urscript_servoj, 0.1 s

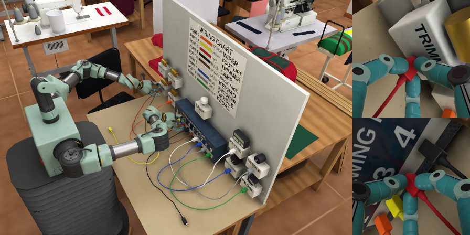R joints 91 12 -108 89 61 -85 -59, 676 -24 80, 78 -5 -62, -63 0 -78, 12, tips 0 -14 146, 14 5 143, -12 6 142. L joints 84 51 -101 90 46 -46 -98, 711 326 78, 82 -3 -58, 58 0 82, 11, tips 0 12 148, 12 -6 143, -14 -6 144. Torso joints 295. Base. Camera -11 -1082 1287, 39 63 -68, 86 -51 2
servoj([1.5832, 0.2099, -1.8932, 1.5595, 1.0658, -1.4768, -1.0246]) # right
rq_move(234) # right
set_thumb([0.000, -0.014, 0.146]) # right
set_index([0.014, 0.005, 0.143]) # right
set_middle([-0.012, 0.006, 0.142]) # right
servoj([1.4737, 0.8828, -1.7580, 1.5645, 0.8082, -0.8018, -1.7135]) # left
rq_move(235) # left
set_thumb([0.000, 0.012, 0.148]) # left
set_index([0.012, -0.006, 0.143]) # left
set_middle([-0.014, -0.006, 0.144]) # left
set_torso([0.295])
set_base([0.000, 0.000, 0.0000])

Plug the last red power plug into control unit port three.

servoj([1.5690, 0.2007, -1.8977, 1.5235, 1.0228, -1.4545, -1.0336]) # right
rq_move(255) # right
set_thumb([0.000, -0.011, 0.146]) # right
set_index([-0.011, -0.002, 0.127]) # right
set_middle([0.012, 0.000, 0.128]) # right
servoj([1.4731, 0.8631, -1.7617, 1.5153, 0.8129, -0.7677, -1.7407]) # left
rq_move(255) # left
set_thumb([0.000, 0.010, 0.147]) # left
set_index([-0.012, 0.000, 0.129]) # left
set_middle([0.011, 0.001, 0.129]) # left
